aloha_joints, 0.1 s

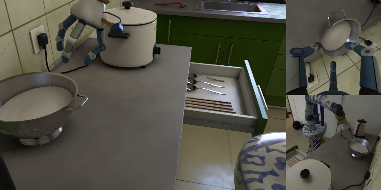R joints -22 39 32 68 3 57 -53, 472 479 999, -4 49 -87, -9 87 49, 70, tips 0 -43 147, 37 21 147, -37 21 147. Torso joints 451. Camera -154 509 1259, 80 -28 -53, -32 -95 2
[-0.389, 0.689, 0.553, 1.183, 0.056, 1.003, -0.916, 0.49, 0.000, -0.043, 0.147, 0.037, 0.021, 0.147, -0.037, 0.021, 0.147, 0.451]

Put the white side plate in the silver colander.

[-0.346, 0.637, 0.567, 1.171, 0.076, 1.076, -0.930, 0.50, 0.000, -0.044, 0.147, 0.037, 0.022, 0.147, -0.037, 0.021, 0.147, 0.451]
